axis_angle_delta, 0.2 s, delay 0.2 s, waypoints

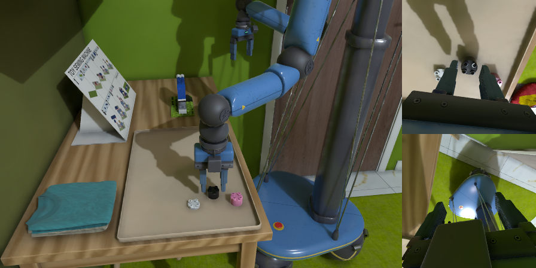R 326 -266 158, 0 1 -100, -63 -78 0, 94. L 308 537 41, 0 0 -100, -97 -24 0, 41. Base. Camera 194 1153 574, 20 -84 -51, -98 -22 -2

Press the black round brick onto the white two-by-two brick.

right position: 0.0 0.0 0.0; rotation: -0.32 0.38 0.87 0.3
left position: 0.1 0.0 -1.7; rotation: 0.23 -0.12 0.97 0.5
base: 0.0 0.0 0.0
